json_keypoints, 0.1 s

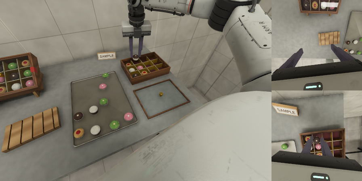R 598 -347 79, 12 -5 -99, -41 -91 0, 34. L 484 289 202, 0 0 -100, 0 -100 0, 128. Head -33 49. Camera 135 -43 410, 55 -36 -76, -55 -84 0
{"right": {"points": [583.3, -340.8, 198.2, 609.4, -322.5, 79.4, 587.0, -371.6, 79.1]}, "left": {"points": [483.8, 289.5, 322.0, 483.8, 215.4, 202.1, 483.7, 363.4, 201.9]}, "head": [-0.583, 0.858]}

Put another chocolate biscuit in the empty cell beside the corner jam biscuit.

{"right": {"points": [583.0, -345.9, 193.3, 609.2, -329.6, 74.4, 587.4, -377.5, 74.7]}, "left": {"points": [483.8, 289.9, 321.8, 483.6, 215.8, 201.9, 483.8, 363.8, 201.8]}}
